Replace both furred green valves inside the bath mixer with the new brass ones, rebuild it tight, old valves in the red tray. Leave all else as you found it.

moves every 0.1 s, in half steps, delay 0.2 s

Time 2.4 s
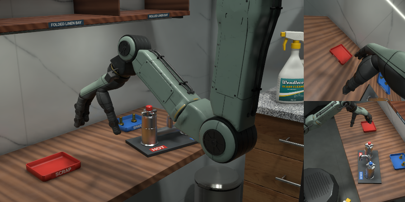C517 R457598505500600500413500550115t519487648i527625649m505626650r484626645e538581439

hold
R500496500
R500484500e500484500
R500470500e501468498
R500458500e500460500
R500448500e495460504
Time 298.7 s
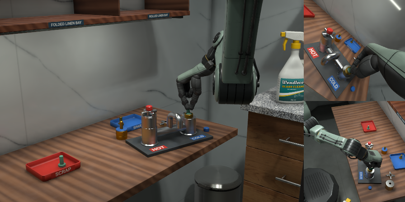C517 R531604570500600500418500557000t518548648i523561649m508552587r487549577e548560473

Rt504520491i504483492m500500497r500500497
Rt503514493i503488494m500500499r500500499
Rt502499498i501503499m500500503r500500503
Rt501485501i499517502m500500507r500500506
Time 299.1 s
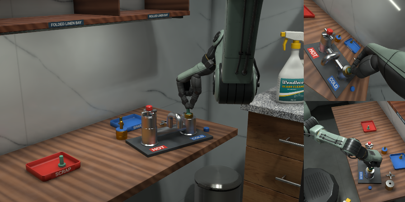C517 R531603570500600500418500557000t518549647i523561649m508552582r487549573e548560473

Rt501482501i498521502m500501507r500500506
Ri498516502m500501504
Rt500494500i499506500
Rt500499501i499500500
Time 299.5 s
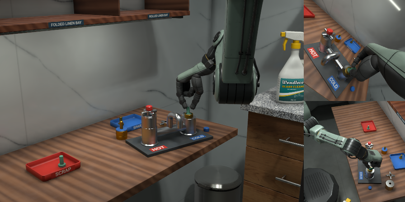C517 R531603570500600500418500557007t519538648i522575650m508552588r487548578e548560473

hold
Rt500501501
Ri499500500
hold
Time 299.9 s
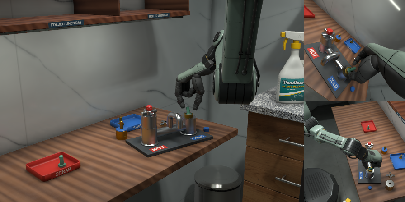C517 R531603570500600500418500557016t519531649i521581651m508553589r487548580e548560473

Rt500501500
hold
R500488500
R500474500
R500468500
R500470500
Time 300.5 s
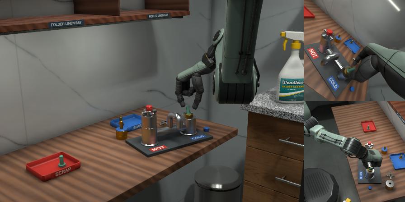C517 R531601570500600500418500557015t519533649i520581651m508553589r487548580e548560473

R500480500
R500492500
hold
hold
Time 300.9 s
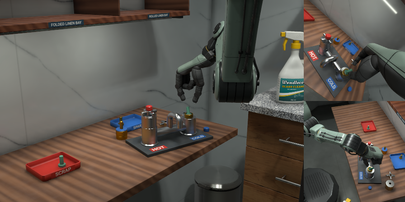C517 R531596570500600500418500557015t519533649i520581651m508553589r487548580e548559474

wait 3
R498514499
R498528499
R500534500
R500534500
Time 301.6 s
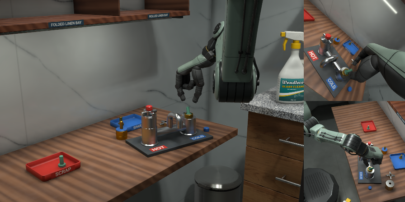C517 R531597570500600500418500557015t519533649i520581651m508553589r487548580e548559474

R500530500
R501526498
R500514500
hold
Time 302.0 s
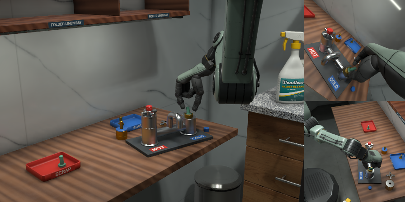C517 R530605570500600500418500557015t519533649i520581651m508553589r487548580e548560473

hold
hold
Rt500502500i500498500
Rt500505500i500495500
hold
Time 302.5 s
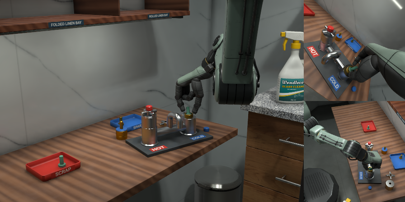C517 R530606570500600500418500557015t519533649i520581651m508553589r487548580e548560472

Rt501505500i501495500
Rt500504500i501495500
Rt500504500i501495500
Rt500504500i501495500
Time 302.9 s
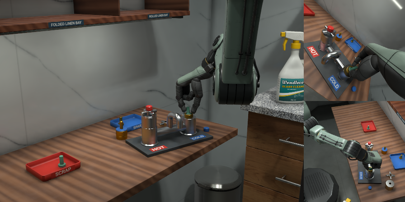C517 R530606570500600500418500557006t519539649i521575651m508553589r487548580e548560472

Rt500505500i500494500
Rt500505500i500499500
Rt500505500
Rt500505500
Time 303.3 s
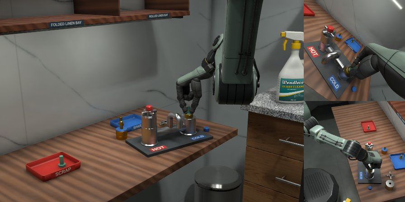C517 R530606570500600500418500557000t520544649i521570651m508553589r487548580e548560472

Rt500501500i500497499
Rt501511496i502484495m500500499r500500499
Rt503526488i505469487m500500496r500500496
Rt503524489i505474488
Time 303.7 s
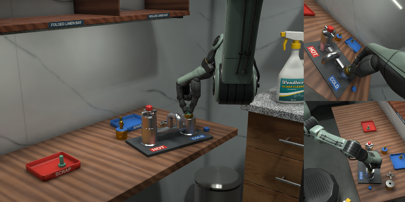C517 R530606570500600500418500557000t520548649i521570651m508553589r487548580e548560472

Rt502518492i504481492m500500496r500500496
Rt501512495i502486494m500500496r500500497
Rt500507497i498491496m500500496r500500497
Rt499505498i494494497m500500497r500501498
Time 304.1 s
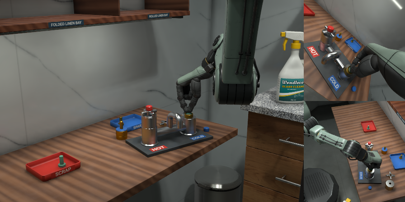C517 R531606570500600500418500557000t522552647i529563649m508553585r487549575e548560472

Rt500502499i498497499m500500499
Rm500500502r500501501
Rt500496501i499502501m500500508r500499507
Ri499499501
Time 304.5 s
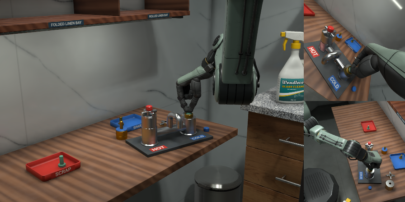C517 R530606570500600500418500557000t519550647i523564649m508553581r487549572e548560472

Ri500498501
R500496500t501498500i500499500
R500486500t501494500i499506500
R500476500t501489501i498517501
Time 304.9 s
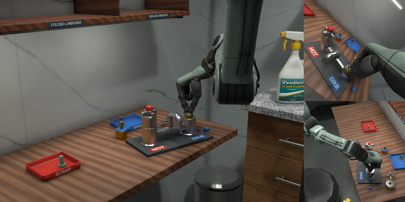C517 R530606570500600500418500557000t519546648i522564651m508553589r487548579e548560472

R502472501t500488500i497521501
R501472503t500492500i499513499
R501472503i500503498
R502478504
